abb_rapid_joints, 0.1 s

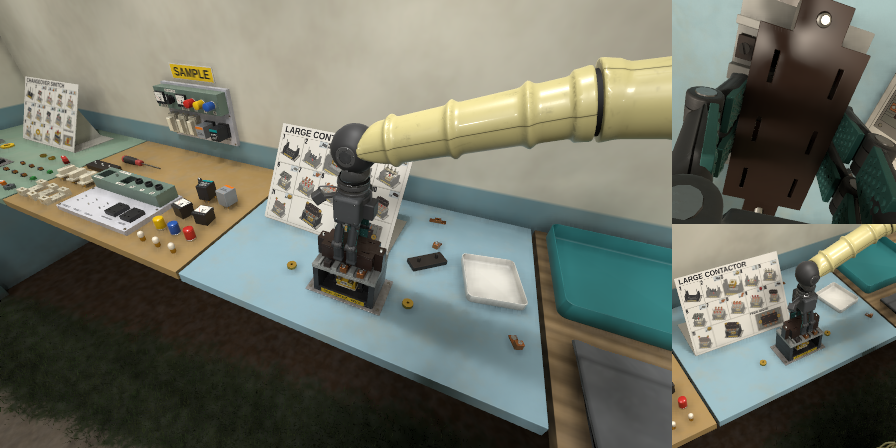R joints 121 13 67 104 -63 -70 -1, 630 141 132, 1 0 -100, 99 -14 1, 60. Torso joints 567. Base. Camera 134 25 579, 76 23 -60, 29 -96 0
MoveAbsJ [121.0,12.5,66.7,104.2,-63.2,-69.5,-1.4], vmax, fine, tool0;
g_MoveTo 59.8;
Set_torso [566.6];
Set_base [0.0,0.0,0.0];

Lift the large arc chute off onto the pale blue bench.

MoveAbsJ [121.6,12.9,67.8,103.7,-62.3,-71.0,-1.9], vmax, fine, tool0;
g_MoveTo 52.0;
Set_base [0.3,0.0,0.0];
